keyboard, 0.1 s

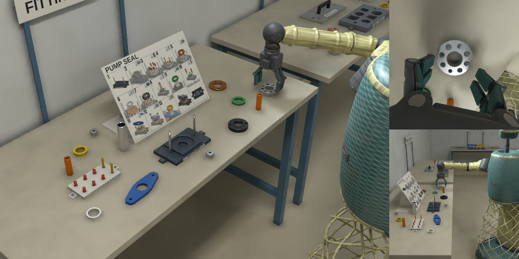R 308 1063 1802, 0 100 -1, 82 0 -58, 89. Base. Camera 1112, 0 58 81, 100 0 0

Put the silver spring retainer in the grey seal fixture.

> d2 f3 w5 e1
